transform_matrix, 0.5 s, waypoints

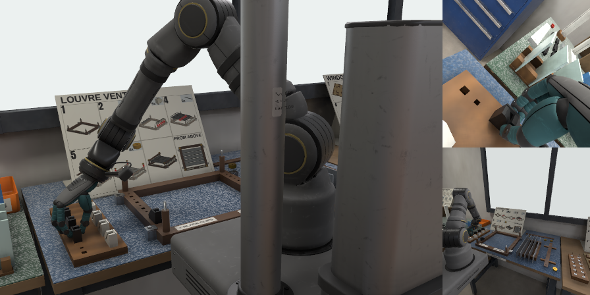R 381 309 36, 0 0 -100, 0 100 0, 11, tips 13 28 104, 18 51 105, 4 51 105. Base. Camera -446 440 421, 83 -49 -26, -51 -86 -1
matrix: -1.000 -0.003 -0.001 0.381 -0.003 1.000 -0.002 0.309 0.001 -0.002 -1.000 0.036; gripper: 0.011; thumb: 0.013 0.028 0.104; index: 0.018 0.051 0.105; middle: 0.004 0.051 0.105
base: 0.000 0.000 0.000

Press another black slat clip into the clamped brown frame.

matrix: -1.000 -0.003 -0.001 0.383 -0.003 1.000 -0.001 0.295 0.001 -0.001 -1.000 0.081; gripper: 0.000; thumb: 0.015 0.045 0.097; index: 0.017 0.039 0.100; middle: 0.004 0.045 0.103
